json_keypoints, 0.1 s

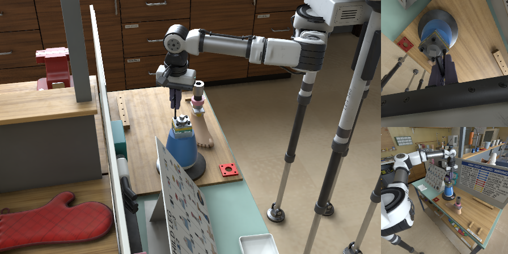R 755 171 1061, 1 -1 -100, 90 -43 1, 4. Base. Camera 989 1281 1865, -20 -76 -62, -97 23 3
{"arm": {"points": [753.8, 172.1, 1180.6, 743.7, 176.3, 1060.5, 765.6, 165.9, 1060.8]}, "base": [0.0, 0.0, 0.000]}

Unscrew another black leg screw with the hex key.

{"arm": {"points": [754.4, 172.9, 1179.5, 744.8, 170.0, 1059.5, 765.0, 172.3, 1059.5]}, "base": [-0.1, 0.1, 0.000]}
